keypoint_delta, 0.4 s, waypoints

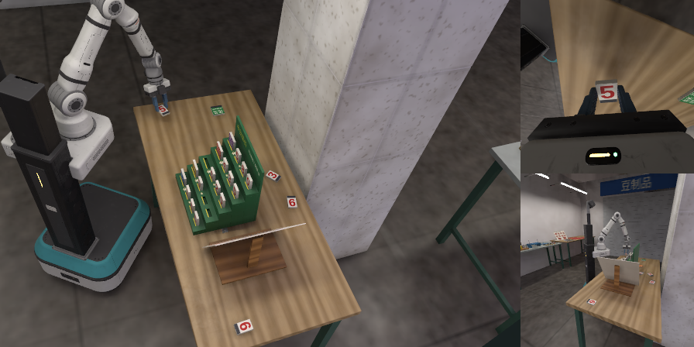R -290 1497 1600, 18 94 -29, 75 6 65, 37. Base. Camera 1572, 9 77 64, 99 -11 0

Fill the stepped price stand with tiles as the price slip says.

R577468415437502539389504475 B500500500
